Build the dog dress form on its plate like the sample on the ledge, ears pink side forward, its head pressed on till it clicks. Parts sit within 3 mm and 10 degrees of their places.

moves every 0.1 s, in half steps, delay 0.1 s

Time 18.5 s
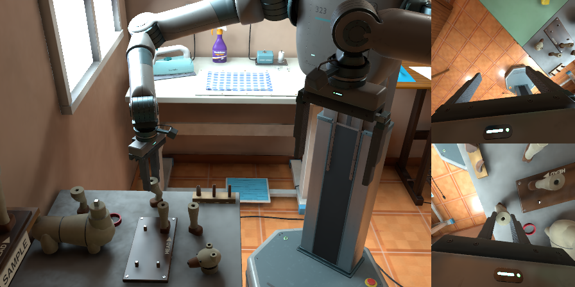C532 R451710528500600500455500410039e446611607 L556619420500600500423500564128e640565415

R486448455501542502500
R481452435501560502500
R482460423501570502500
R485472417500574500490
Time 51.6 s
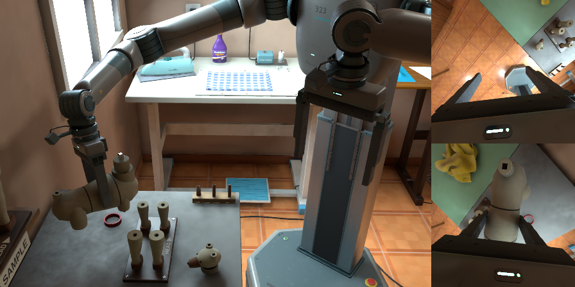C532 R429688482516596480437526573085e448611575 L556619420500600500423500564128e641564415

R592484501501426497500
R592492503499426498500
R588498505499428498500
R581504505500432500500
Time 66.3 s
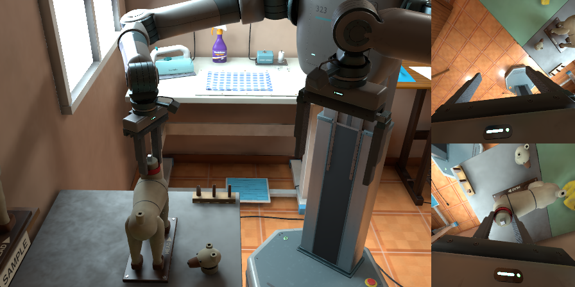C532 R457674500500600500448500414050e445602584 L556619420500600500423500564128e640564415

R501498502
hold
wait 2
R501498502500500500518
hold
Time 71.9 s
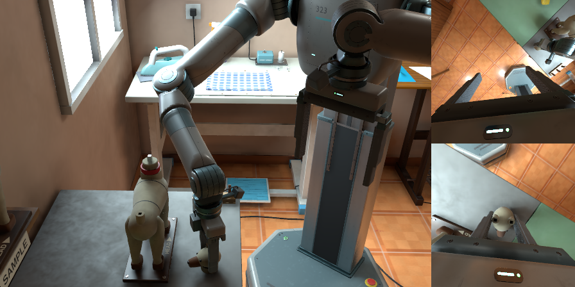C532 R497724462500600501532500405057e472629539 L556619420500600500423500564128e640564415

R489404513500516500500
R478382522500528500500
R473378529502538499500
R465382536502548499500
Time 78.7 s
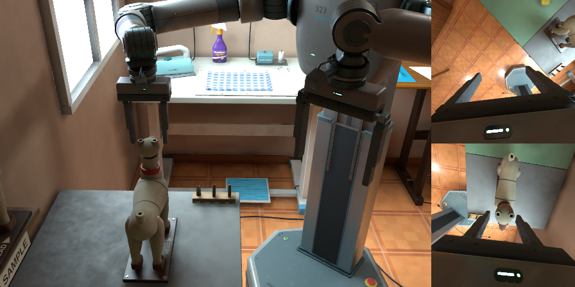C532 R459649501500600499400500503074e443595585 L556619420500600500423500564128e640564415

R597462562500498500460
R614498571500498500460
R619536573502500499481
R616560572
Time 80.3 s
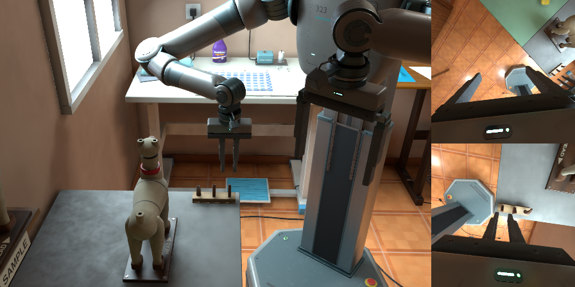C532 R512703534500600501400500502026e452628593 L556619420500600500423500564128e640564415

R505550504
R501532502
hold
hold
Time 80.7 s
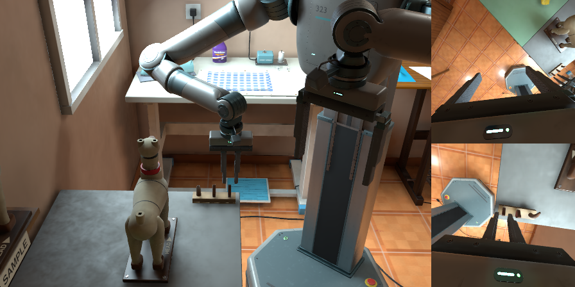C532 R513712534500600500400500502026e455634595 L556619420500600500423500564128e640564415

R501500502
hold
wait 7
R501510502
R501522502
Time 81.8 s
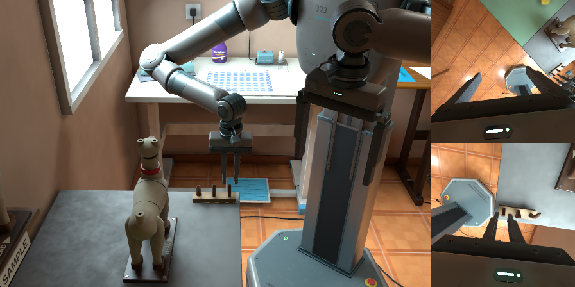C532 R513713534500600500400500502026e455634595 L556619420500600500423500564128e640564415

R501544502
R501556502
R501554502
R501536502
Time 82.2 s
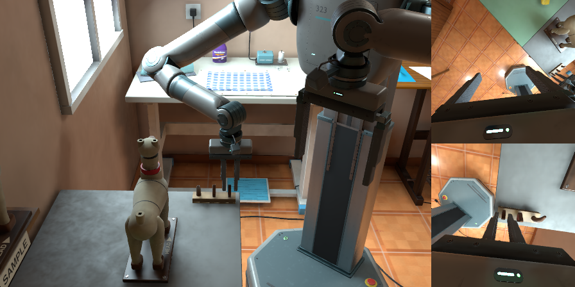C532 R513720534500600500400500502026e457637596 L556619420500600500423500564128e640564415

R503518501
hold
hold
hold
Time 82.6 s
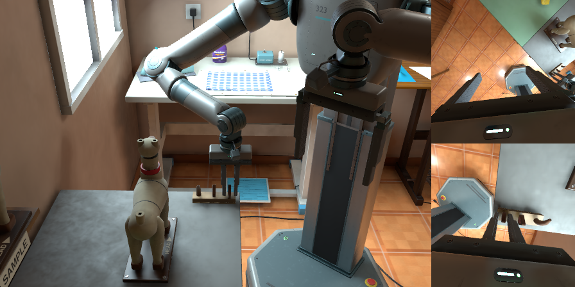C532 R513724534500600500400500502026e458639597 L556619420500600500423500564128e640564415

R501498502498498501474
hold
R501498502500500500500
hold
hold
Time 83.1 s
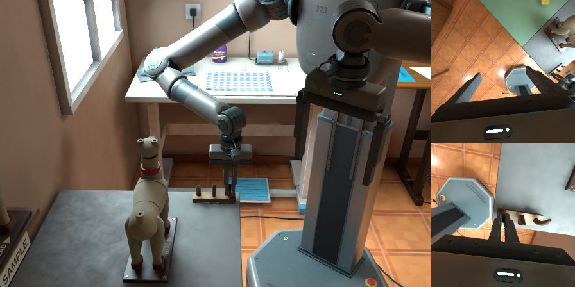C532 R513724534500600500400500501009e458639597 L556619420500600500423500564128e640564415

hold
R500484500
R500462500
R495426498500496500500
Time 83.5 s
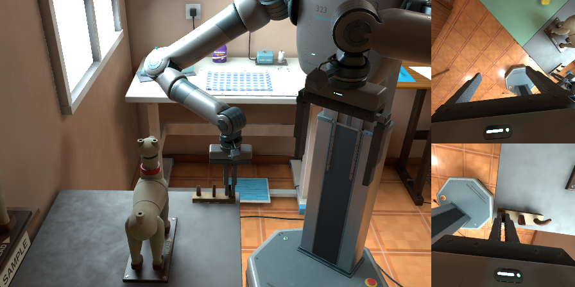C532 R513723534500600500400500502009e458638597 L556619420500600500423500564128e640564415

R490396494500490500500e469446485
R477376488500482500500e461426480
R464368481500474500500
R454370475502466499500
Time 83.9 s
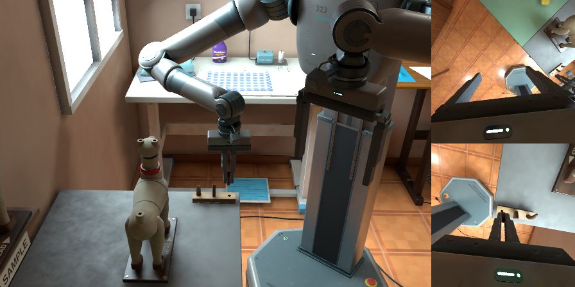C532 R510705533500600499400500495009e452627594 L556619420500600500423500564128e640564415

R447376470502460499500
R442382466500454500500
R436388465500452500500
R433394462501448502500
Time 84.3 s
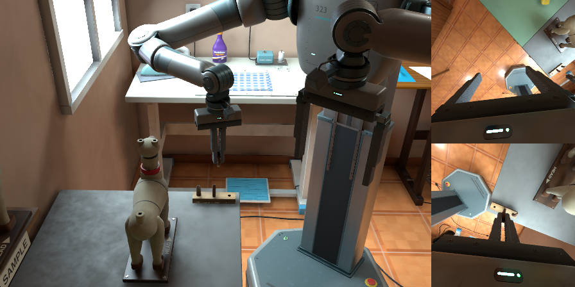C532 R502686528501600499403500474009e447616593 L556619420500600500423500564128e640564415

R429400460500446500500
R427404456500444500500e484428493
R425408457500444500500e487430493
R424412455499444503500e490438490
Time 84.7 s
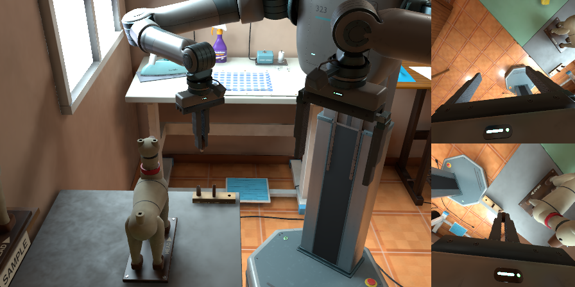C532 R488666520501600500419501441009e443599592 L556619420500600500423500564128e640565415

R422416455499442503500
R422422455498440501500
R419426454500438500500
R418432452500436500500
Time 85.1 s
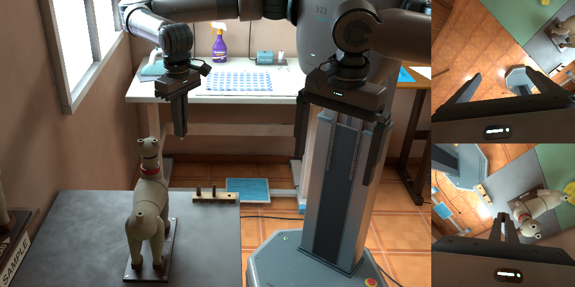C532 R474652512501600500445500417009e442590591 L556619420500600500423500564128e640565415

R415438451499436503500
R418454452499438503500
R424470455499442503500
R442492466498454501500
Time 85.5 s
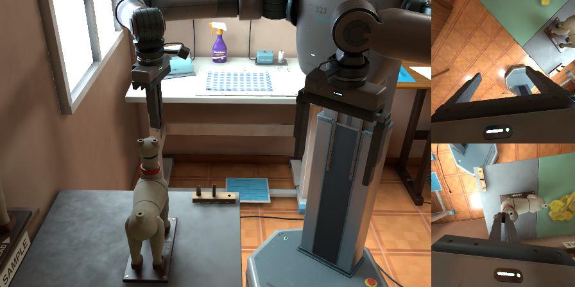C532 R461643504501600500475500403009e442587587 L556619420500600500423500564128e640565415

R459510477498468501500
R481518490499482503500
R492516498
R500508500
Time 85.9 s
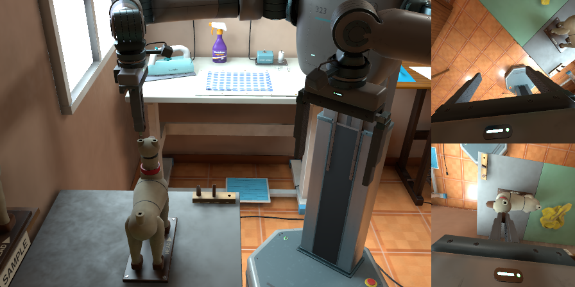C532 R452644499501600500498500400009e443587583 L556619420500600500423500564128e640565415

hold
hold
hold
hold
R501498502
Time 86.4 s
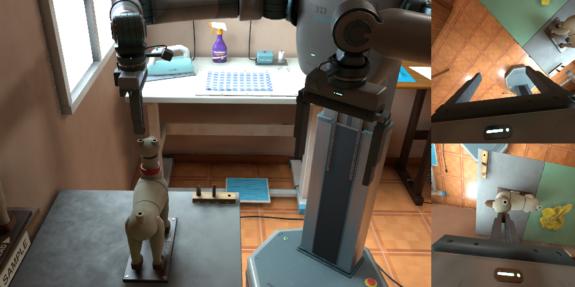C532 R452645499500600500498500400009e443587583 L556619420500600500423500564128e640565415

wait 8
R503500501
R504502502
R504506502
R504510502
R501512502
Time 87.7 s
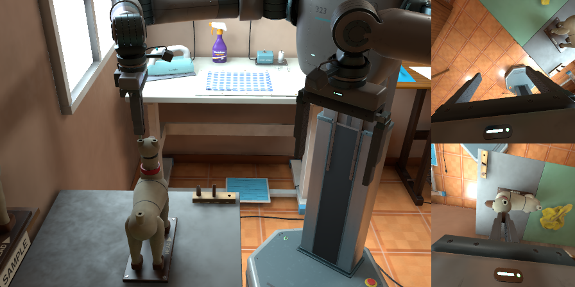C532 R452645499500600500498500400009e443588583 L556619420500600500423500564128e640565415

R501512502
R501512502
R503512501
R502516503
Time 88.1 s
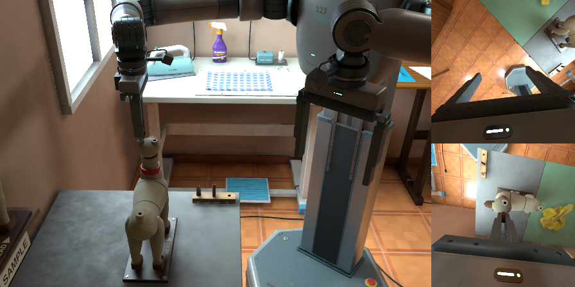C532 R452648499500600500498500400009e443589584 L556619420500600500423500564128e640565415

R501514502
hold
hold
hold
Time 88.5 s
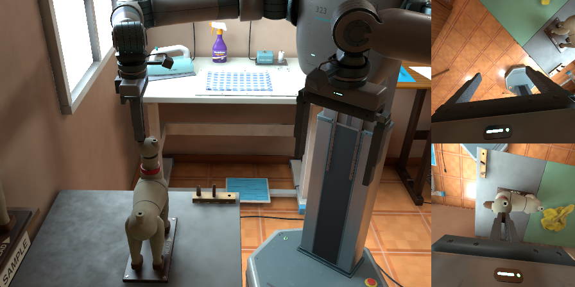C532 R452649499500600500498500400009e443590584 L556619420500600500423500564128e640565415

hold
R501498502
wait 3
R501498502500500500512
hold
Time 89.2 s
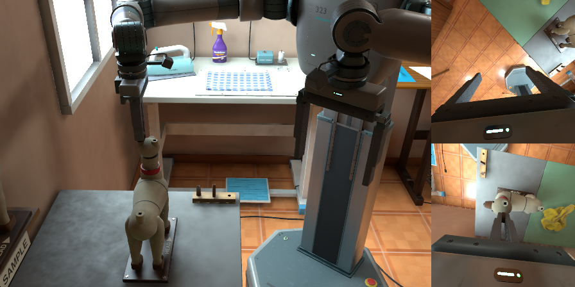C532 R452650499500600500498500400021e443590584 L556619420500600500423500564128e640565415

hold
R503498501
R503494501
R504484502
R504464502500502500500
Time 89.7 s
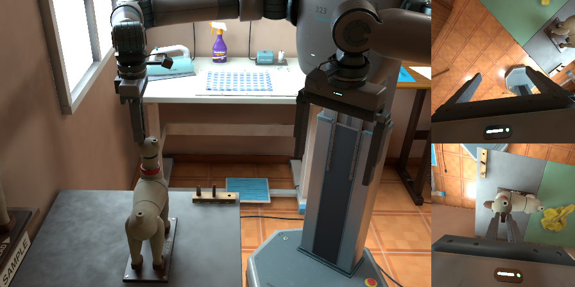C532 R452649499500600500498500400021e443590583 L556619420500600500423500564128e640565415

R507432505500504500500
R513412511500512500500
R532418523500526500500
R548446537500542500505
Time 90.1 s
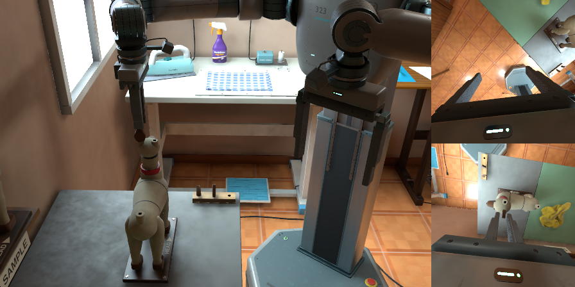C532 R454636500500600500492500400021e443584584 L556619420500600500423500564128e640565415

R562488548500554500500
R568522551500562500500
R569552553501564497500
R568566551501562497500
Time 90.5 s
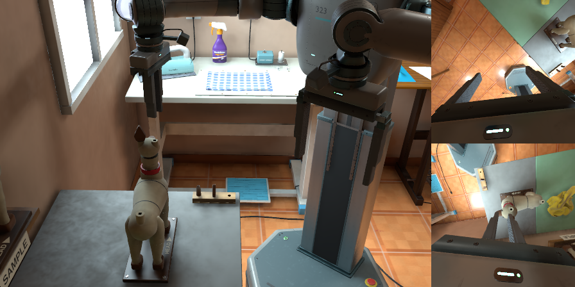C532 R465638508500600499458499409026e442585589 L556619420500600500423500564128e640565415

R567576549501560497500
R563582547500558500500e500534525
R563588547500556500500e503540521
R561590546500556500500
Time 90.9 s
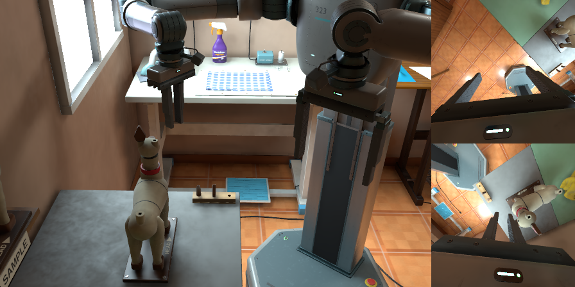C532 R476652517500600500429499430026e442592595 L556619420500600500423500564128e640565415

R560594544501554497500
R559598543499552498500
R556602542500550500500
R555602540500548500500
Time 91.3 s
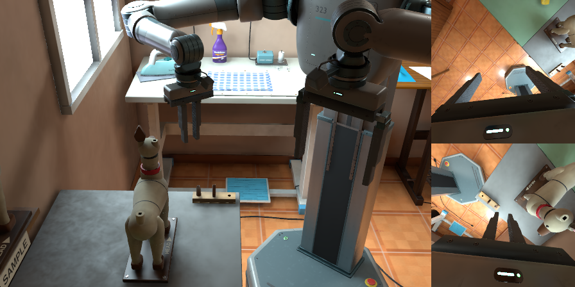C532 R486669524500600500410500456026e444602598 L556619420500600500423500564128e640565415

R552606539500548500500
R550608536499546498500e518566511
R547614535500542500500e519568510
R545616532500538500500e521570509
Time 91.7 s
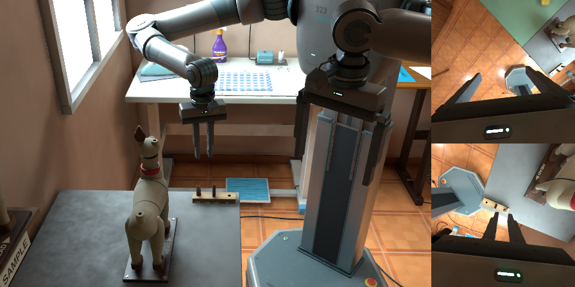C532 R495689530500600500402500482026e447613600 L556619420500600500423500564128e640565415

R538614527500532500500
R529602523500526500500
R518580515500516500500
R512556509498510501500
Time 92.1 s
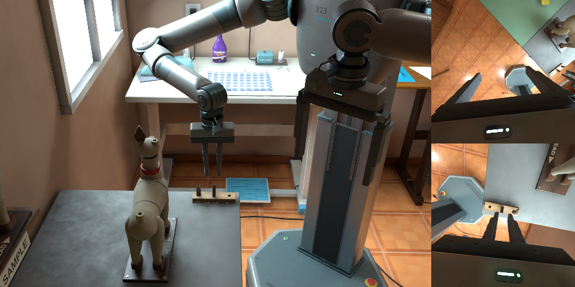C532 R500707534500600501400500499026e451625601 L556619420500600500423500564128e640565415

R506534503
R504518502
R501508502
hold
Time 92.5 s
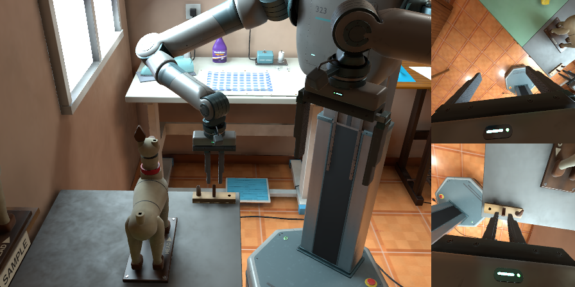C532 R501712535500600500400500501026e452628602 L556619420500600500423500564128e640565415

hold
hold
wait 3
R500510500
R500524500502498499500
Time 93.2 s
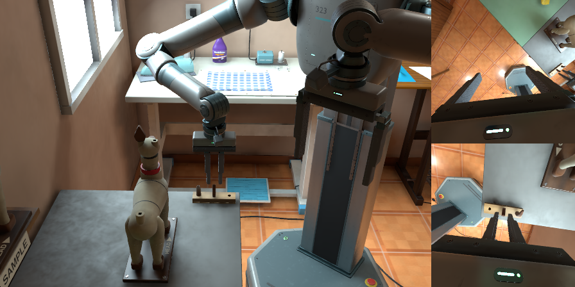C532 R501713535500600500400500501026e452628602 L556619420500600500423500564128e640565415

R501544502
R501556502
R501552502
R503536501
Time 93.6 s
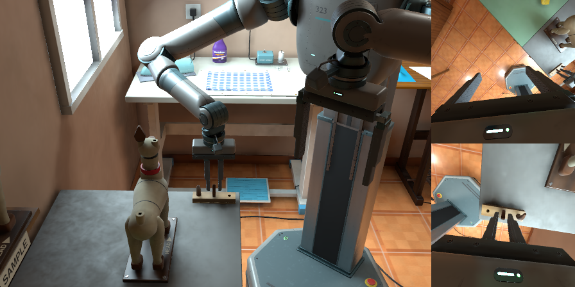C532 R500722535501600501400501500026e454632602 L556619420500600500423500564128e640565415

R501516502
R501506502
hold
hold
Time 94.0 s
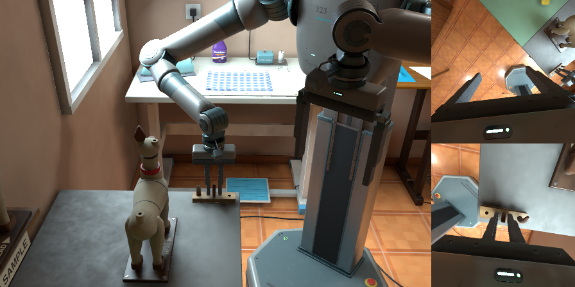C532 R500724535500600501400500500026e455633602 L556619420500600500423500564128e640565415

R501498502498500501474
hold
hold
R503498501500500500500
hold
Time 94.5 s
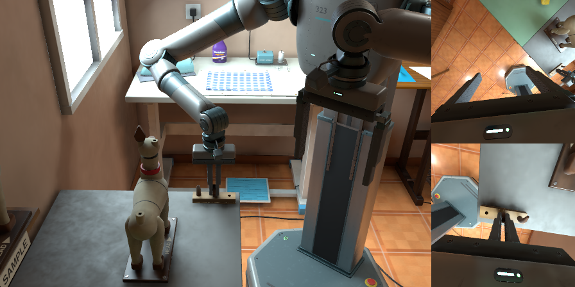C532 R500724535500600500400500500009e455633602 L556619420500600500423500564128e640565415

hold
hold
R500484500e493486495
R500464500
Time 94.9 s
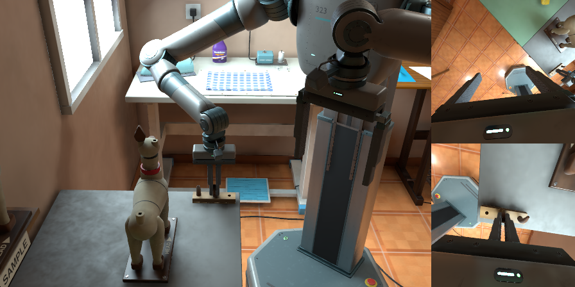C532 R501723535500600500400500500009e454633602 L556619420500600500423500564128e640565415

R496428498500496500500
R492398493500488500500
R481376483500478500500
R473368476502468499500
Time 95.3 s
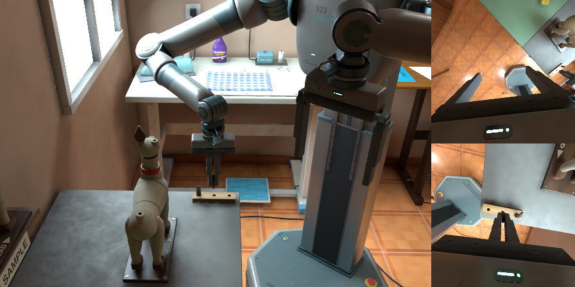C532 R499708533500600499400500494009e451625602 L556619420500600500423500564128e640565415

R465370467502460499500e469420474
R460376463502452499500e471418473
R457384460500448500500e476422474
R453390458500446500500e482430476
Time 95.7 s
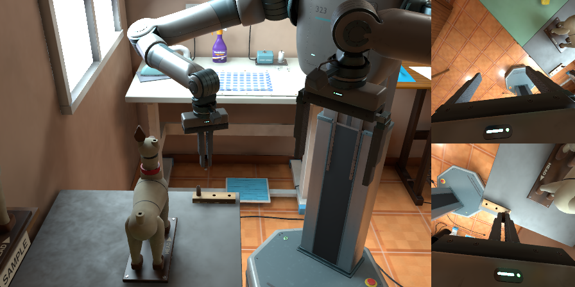C532 R492686527501600500405501468009e446611598 L556619420500600500423500564128e640565415

R452394456500444500500e485434474
R448398453500442500500e489438472
R448402453500438500500e490438471
R446406450498436501500
